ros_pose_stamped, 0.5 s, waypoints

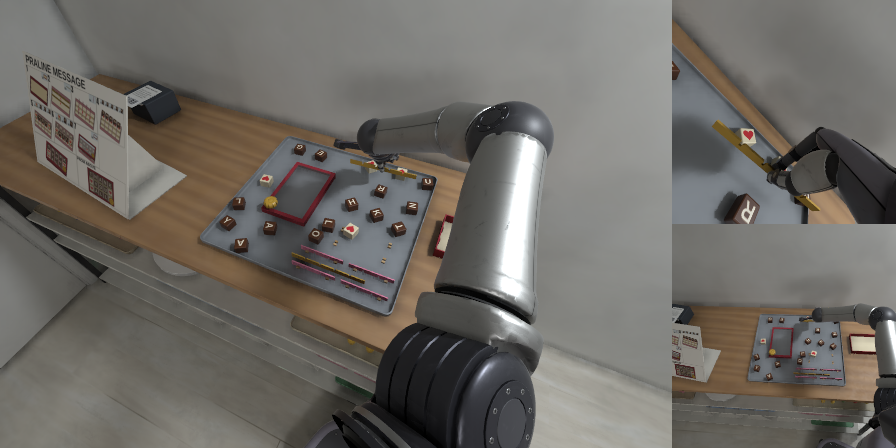R 452 -592 875, 2 -9 -100, 24 -97 9, 0, tips 12 32 105, 14 42 105, 5 37 56, -8 35 50. Base. Head -46 52. Camera 104 -57 1426, 43 -44 -78, -72 -70 0
pose: {position: {x: 0.4522, y: -0.5918, z: 0.8749}, orientation: {x: 0.991, y: 0.122, z: 0.004, w: 0.047}}
gripper: {position: 0.0000}
thumb: {thumb_x: 0.0124, thumb_y: 0.0320, thumb_z: 0.1049}
index: {index_x: 0.0141, index_y: 0.0423, index_z: 0.1052}
middle: {middle_x: 0.0054, middle_y: 0.0369, middle_z: 0.0556}
ring: {ring_x: -0.0083, ring_y: 0.0348, ring_z: 0.0496}
base: {forward: 0.0000, left: 0.0000, turn_left: 0.000}
head: {pan: -0.801, tilt: 0.900}

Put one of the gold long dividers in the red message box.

pose: {position: {x: 0.3449, y: -0.5432, z: 0.8759}, orientation: {x: 0.991, y: 0.127, z: 0.007, w: 0.043}}
thumb: {thumb_x: 0.0134, thumb_y: 0.0415, thumb_z: 0.1020}
index: {index_x: 0.0148, index_y: 0.0371, index_z: 0.1032}
middle: {middle_x: 0.0054, middle_y: 0.0369, middle_z: 0.0563}
ring: {ring_x: -0.0083, ring_y: 0.0348, ring_z: 0.0495}
base: {forward: -0.0001, left: -0.0001, turn_left: 0.000}
